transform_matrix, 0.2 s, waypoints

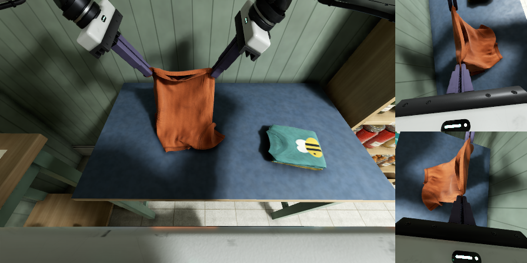R 558 -55 210, 18 48 -86, 98 -3 18, 3. L 565 153 211, 15 -48 -86, -98 3 -19, 3. Base. Head 0 54. Camera 143 0 481, 58 0 -81, 0 -100 0
right matrix: -0.060 0.982 0.176 0.558 0.879 -0.032 0.477 -0.055 0.474 0.184 -0.861 0.210; gripper: 0.003
left matrix: -0.115 -0.982 0.151 0.565 -0.875 0.028 -0.484 0.153 0.471 -0.188 -0.862 0.211; gripper: 0.003
base: 0.000 0.000 0.000
head: -0.002 0.950

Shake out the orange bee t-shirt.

right matrix: -0.046 0.979 0.200 0.575 0.884 -0.053 0.465 -0.077 0.466 0.198 -0.863 0.205; gripper: 0.001
left matrix: -0.138 -0.977 0.161 0.584 -0.876 0.044 -0.481 0.127 0.463 -0.207 -0.862 0.204; gripper: 0.000
base: -0.001 0.000 0.000
